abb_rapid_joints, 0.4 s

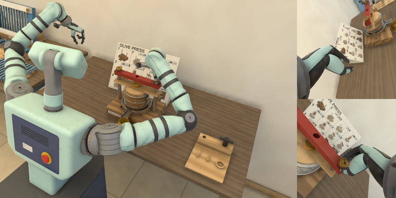R joints 84 65 -29 110 113 -123 90, 550 -205 1058, 0 0 -100, 99 13 0, 21, tips 9 23 104, 21 56 105, 5 56 105. L joints 100 79 -49 77 144 -105 13, 579 302 1119, -1 0 -100, -65 76 1, 6, tips 13 -26 104, 13 -53 105, 6 -36 62. Torso joints 152. Base. Camera -354 -600 1720, 71 34 -62, 47 -88 5
T_ROB_R: MoveAbsJ [84.1,65.2,-29.3,110.2,113.4,-123.2,90.3], vmax, fine, tool0;
T_ROB_R: g_MoveTo 21.0;
T_ROB_R: Set_thumb [8.6,22.6,103.8];
T_ROB_R: Set_index [20.9,56.4,105.0];
T_ROB_R: Set_middle [4.5,55.9,104.6];
T_ROB_L: MoveAbsJ [100.0,78.7,-48.5,77.0,143.8,-104.8,12.5], vmax, fine, tool0;
T_ROB_L: g_MoveTo 6.4;
T_ROB_L: Set_thumb [13.2,-25.7,104.3];
T_ROB_L: Set_index [12.7,-53.0,105.3];
T_ROB_L: Set_middle [5.7,-36.4,62.4];
Set_torso [152.0];
Set_base [0.0,0.0,0.0];

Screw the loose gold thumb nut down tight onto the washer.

T_ROB_R: MoveAbsJ [101.8,67.4,-53.3,109.9,120.4,-134.9,132.6], vmax, fine, tool0;
T_ROB_R: g_MoveTo 4.8;
T_ROB_R: Set_thumb [18.2,53.9,90.4];
T_ROB_R: Set_index [17.9,40.6,99.3];
T_ROB_R: Set_middle [4.8,40.9,98.6];
T_ROB_L: MoveAbsJ [99.9,78.7,-48.5,77.1,143.7,-104.7,12.6], vmax, fine, tool0;
T_ROB_L: g_MoveTo 6.8;
T_ROB_L: Set_thumb [13.2,-25.6,104.3];
T_ROB_L: Set_index [12.6,-53.0,105.2];
T_ROB_L: Set_middle [5.6,-36.3,62.4];
Set_base [-0.2,-0.1,0.0];
